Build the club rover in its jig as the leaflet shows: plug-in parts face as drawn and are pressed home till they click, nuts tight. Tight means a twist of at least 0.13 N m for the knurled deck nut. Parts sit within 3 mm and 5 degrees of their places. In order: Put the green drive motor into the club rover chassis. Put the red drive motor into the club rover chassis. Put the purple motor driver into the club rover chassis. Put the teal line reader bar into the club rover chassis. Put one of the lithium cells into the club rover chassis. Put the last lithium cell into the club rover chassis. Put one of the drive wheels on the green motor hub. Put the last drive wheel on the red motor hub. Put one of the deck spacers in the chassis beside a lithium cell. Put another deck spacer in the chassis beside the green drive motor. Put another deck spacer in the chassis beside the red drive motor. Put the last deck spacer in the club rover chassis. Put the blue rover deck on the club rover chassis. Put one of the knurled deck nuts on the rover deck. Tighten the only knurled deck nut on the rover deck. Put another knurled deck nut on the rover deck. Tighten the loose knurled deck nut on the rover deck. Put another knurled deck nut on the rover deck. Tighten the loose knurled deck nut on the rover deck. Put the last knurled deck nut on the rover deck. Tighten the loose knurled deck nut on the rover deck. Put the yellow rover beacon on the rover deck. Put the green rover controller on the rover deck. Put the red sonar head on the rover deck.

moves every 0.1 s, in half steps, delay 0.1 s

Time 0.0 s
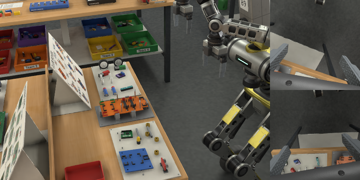C532 R549664654500600500541500409110e583638710 L574684578500600500541500409110e640642551

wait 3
R500502500e498492506 L500502500e501492496
Re497484510 Le500484494
Re497480512 Le500480492
Re497480512 Le500480492
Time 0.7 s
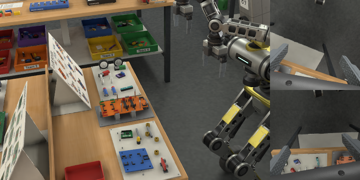C532 R549664654500600500541500409110e583637711 L574684578500600500541500409110e640640550

Re496478514 Le500476492
Re494474513 Le500472492
Re494470513 Le499470489
Re494468513 Le497468489
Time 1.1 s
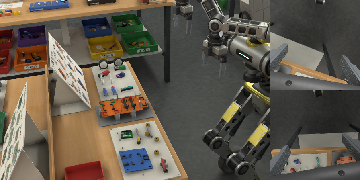C532 R549664653500600500541500409110e582632714 L574684578500600500541500409110e640635548

Re494468515 Le497466489
Re492466512 Le496466491
Re492466512 Le496466491
Re493466511 Le494466492
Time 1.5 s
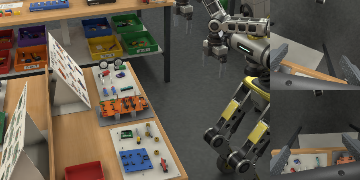C532 R549664653500600500541500409110e581625717 L574684578500600500541500409110e639628546

Re493466511 Le494466492
Re492466508 Le494466492
Re492466508 Le491466494
Re492466506 Le491466494
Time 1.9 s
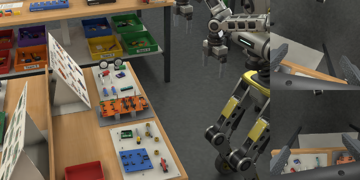C532 R549664654500600500541500409110e579617719 L574684578500600500541500409110e638621544

Re492468506 Le491470494
Re493474504 Le493474496
Re493478502 L500498500e495478497
R500498500e495480503 Le495480497
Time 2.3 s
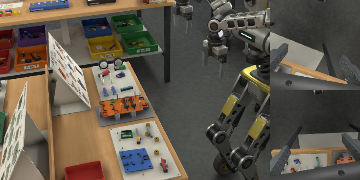C532 R549665653500600500541500409110e577611720 L574684578500600500541500409110e636614543

Re496484501 Le495484497
hold
Re499492502 Le498492499
R500498500
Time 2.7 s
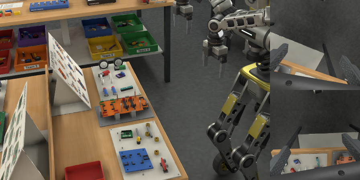C532 R549665653500600500541500409110e576608720 L574684578500600500541500409110e635611543

hold
hold
hold
hold
B506500499
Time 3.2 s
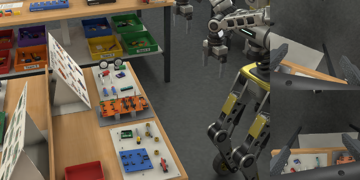C532 R549664653500600500541500409110e576607720 L574684578500600500541500409110e635610543

B516500497
B528500495
B539500494
B549500492
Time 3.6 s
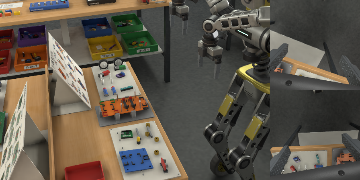C532 R544664652500600500540500408110e571607718 L569683576500600500540500408110e629610540

B556499490
B562499489
B565499489
B567500489
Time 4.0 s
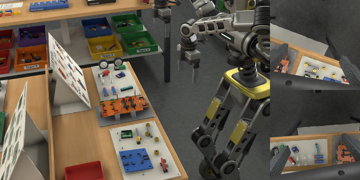C532 R520664645500600500537500407110e552607712 L542684568500600500537500407110e604610532

B566499489
B564499489
B559499490
B552500491
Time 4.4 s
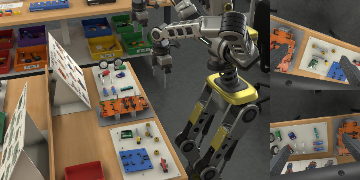C532 R494664638500600500534500406110e528607704 L513684561500600500534500406110e575610522

B543500492
B533500494
B522500496
B511500498
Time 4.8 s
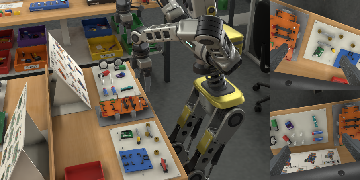C532 R479664634500600500532500405110e512607699 L497684557500600500532500405110e554610516

hold
hold
hold
hold
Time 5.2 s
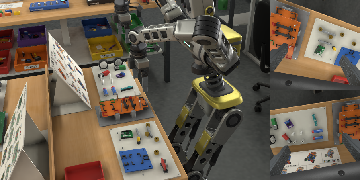C532 R477664634500600500532500405110e510607698 L495684556500600500532500405110e551610516

hold
hold
hold
E501512
E504538
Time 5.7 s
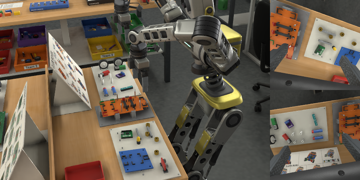C532 R477664634500600500532500405110e510607698 L494684556500600500532500405110e551610516

E507572
E509600
E510612
E509604
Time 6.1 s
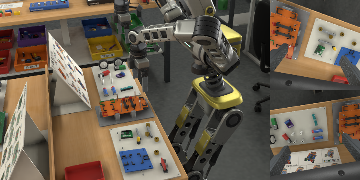C532 R476664634500600500532500405110e510607698 L494684556500600500532500405110e551610516

E507576
hold
hold
hold
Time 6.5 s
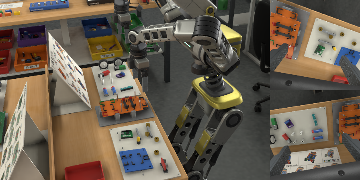C532 R476664634500600500532500405110e510607698 L494684556500600500532500405110e551610516

hold
hold
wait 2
R496508516e494516517 L500504492500494500460
R494516534500502500500e485534538 L502508482500486500460e504512482
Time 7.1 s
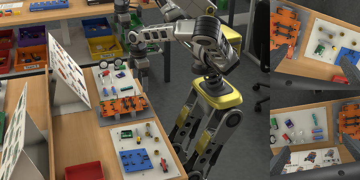C532 R476664634500600500532500405110e510607698 L494684556500600500532500405107e551610516

R490532559500506500500e479562563 L503512468500476500460e509522469
R486546579500506500500e480588579 L504516456500470500468e511530461
R483558591500506500500e485608585 L504520448500464500500e514538456
R483560592500508500500e497614577 L502520445500462500500e515544454
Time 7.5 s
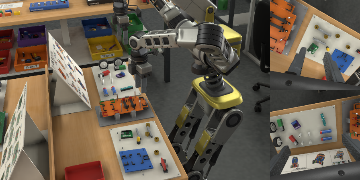C532 R474672648500600500529500404110e506619710 L495687548500600500549500413038e553614510

R483560592500508500500e509612568 L502520445500462500500e514548456
R483560591502508500460e521602558 L504520446500462500500e517542463
R484562587502508500460e528594548 L504520446498462500500e518538467
R485564583502506500460 L504520446498462500500e519536470
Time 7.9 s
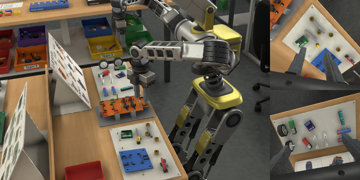C532 R470685667500600499523499403110e508643726 L496691537500600500572500431038e557624501

R486566577502506499500 L504520446500462500500e521538472
R486568569 L505520444500462500500e522536474
R488572561500504500460 L505522444500462500500
R490576553500504502460 L502520447500462500500e521526482
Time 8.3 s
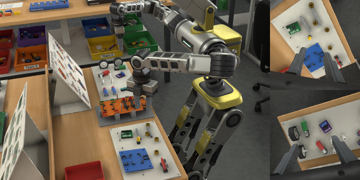C532 R468699683500600500519500402067e516659733 L497695525500600500589500454038e561632495

R493580541502504500500 L504520448500462500500e519532482
R493576529e521514509 L504520446500464500500
R496562516e515502507 L504520446500464500500
R500546508e507498504 L503518449498466500500e512522491
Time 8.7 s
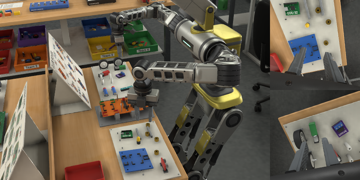C532 R466714691500600500517500401030e522667735 L497699515500600501597500476038e565638491

R500524502 L503514462498472500500e510524490
L502510474500482500500e508516494
L501504488500492500500e505508497
hold
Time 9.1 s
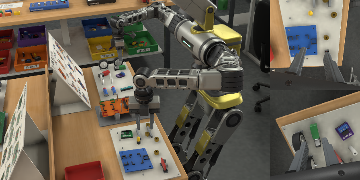C532 R466720692500600500517500401030e523666735 L498702506500600500600500497038e568642489

L500500500
L500500500500500500500
R500502500
R500510500
R500518500
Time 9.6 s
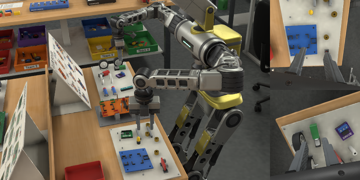C532 R466720692500600500517500401030e523666735 L498702506500600500600500498038e568642489

R500530500
R500536500
R500526500
hold
